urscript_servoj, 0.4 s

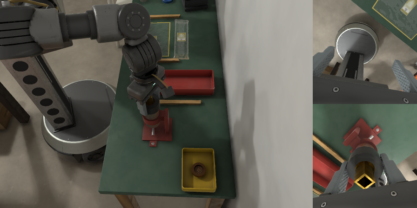R joints 5 126 -14 107 -71 32 159, 323 -613 960, 0 0 -100, -80 -60 0, 58. L joints 137 -1 -87 114 -68 42 -145, 315 -29 1031, 0 0 -100, 0 -100 0, 110. Torso joints 581. Base. Camera 239 -1069 1618, 13 56 -82, 94 -32 -7
servoj([0.0818, 2.1937, -0.2360, 1.8643, -1.2449, 0.5514, 2.7826]) # right
rq_move(121) # right
servoj([2.3826, -0.0130, -1.5226, 1.9962, -1.1863, 0.7368, -2.5316]) # left
rq_move(0) # left
set_torso([0.581])
set_base([0.000, 0.000, 0.0000])

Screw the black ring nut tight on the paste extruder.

servoj([0.0703, 2.2155, -0.2592, 1.8672, -1.2061, 0.5691, 2.4157]) # right
rq_move(87) # right
servoj([2.3827, -0.0133, -1.5231, 1.9953, -1.1864, 0.7370, -2.5325]) # left
set_base([0.000, 0.000, -0.0003])
